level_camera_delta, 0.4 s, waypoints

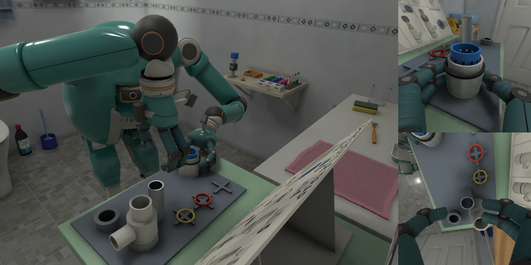R -65 305 448, 1 100 2, 65 1 -76, 49, tips 0 -33 130, 12 32 131, -12 32 131. L -7 422 611, -32 20 -92, -94 -1 33, 50, tips 0 34 145, 12 -34 146, -12 -34 146. Camera 1254, 2 47 88, 100 -4 0

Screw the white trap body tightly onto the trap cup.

R472526424499466499501t500501501i500501500m500500500 L500502500501500500485t500467489i500528492m500529492
